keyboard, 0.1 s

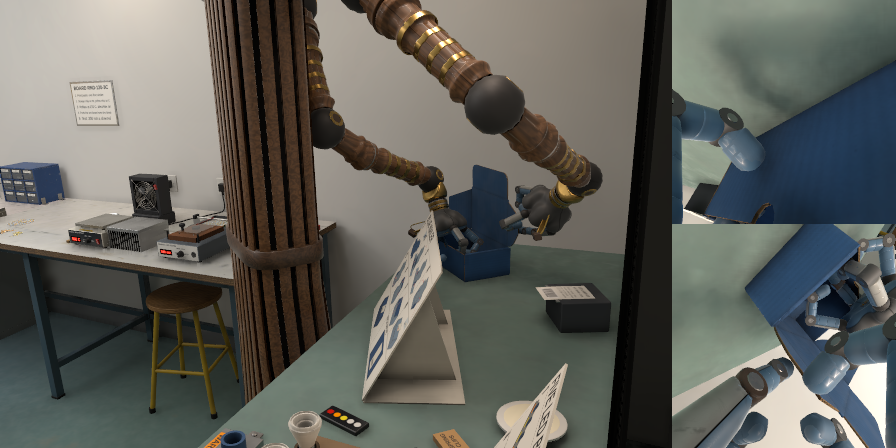R 490 475 1547, -27 63 73, -21 -78 59, 15, tips 0 0 179, 34 0 132, 0 35 132, -34 0 132. L 329 613 1630, 21 87 -44, -20 48 85, 12, tips 0 -2 176, 34 0 132, 0 -34 132, -34 0 132. Base. Camera 629, -1 27 96, 100 5 0

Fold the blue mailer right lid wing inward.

R> a10 f1 s2 e4 x1 L> z28
